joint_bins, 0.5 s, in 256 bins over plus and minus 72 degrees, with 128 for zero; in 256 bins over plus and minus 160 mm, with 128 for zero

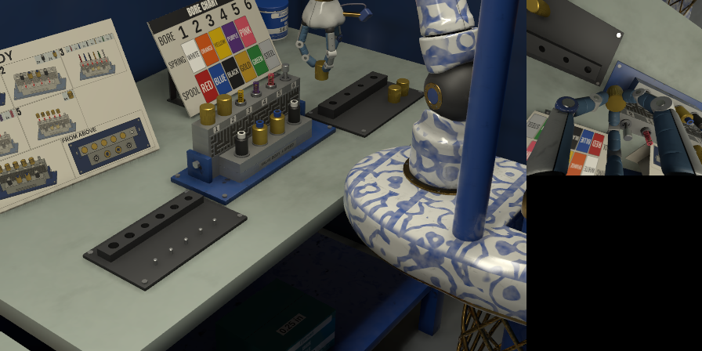R joints 22 22 -1 105 0 53 -109, 465 -174 167, 0 -1 -100, 7 100 -1, 23, tips 0 -18 146, 19 11 146, -17 10 146. Torso joints 544. Base. Camera -531 1280 938, 54 -67 -52, -78 -62 -1

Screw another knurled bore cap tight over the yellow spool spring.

119 122 147 122 121 140 87 15 128 128 128 128 128 128 128 128 128 128 128 128 128
